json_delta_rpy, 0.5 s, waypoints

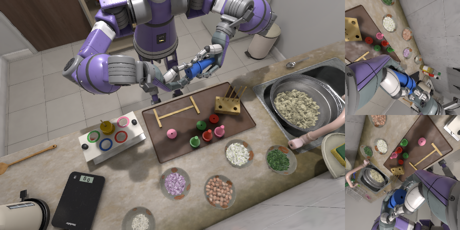R 466 -29 398, -17 99 0, 4 1 -100, 43, tips 17 16 124, 23 74 125, 6 74 125, -10 40 63. L 459 3 399, 18 -98 -6, -46 -14 88, 32, tips 16 -24 124, 25 -70 125, 7 -71 125, -10 -43 56. Base. Camera 806 -199 855, -42 13 -90, 34 94 -2

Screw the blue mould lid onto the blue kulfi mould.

{"right": {"position": {"x": 0.1, "y": -0.4, "z": -0.2}, "rotation": {"roll": 3.1, "pitch": -17.1, "yaw": -0.6}, "grip": 0.28, "thumb": {"thumb_x": 2.7, "thumb_y": 37.2, "thumb_z": -11.4}, "index": {"index_x": -1.3, "index_y": -19.2, "index_z": -4.9}, "middle": {"middle_x": 0.2, "middle_y": -20.1, "middle_z": -7.1}, "ring": {"ring_x": 0.0, "ring_y": 0.9, "ring_z": -5.5}}, "left": {"position": {"x": 0.3, "y": -0.2, "z": 0.5}, "rotation": {"roll": -7.2, "pitch": 35.1, "yaw": -2.7}, "grip": 0.17, "thumb": {"thumb_x": 4.3, "thumb_y": -38.6, "thumb_z": -16.1}, "index": {"index_x": -3.9, "index_y": 20.4, "index_z": -6.6}, "middle": {"middle_x": -1.9, "middle_y": 22.5, "middle_z": -9.7}, "ring": {"ring_x": 0.0, "ring_y": 0.0, "ring_z": -0.1}}, "base": {"forward": -0.1, "left": -0.2, "turn_left": 0.0}}
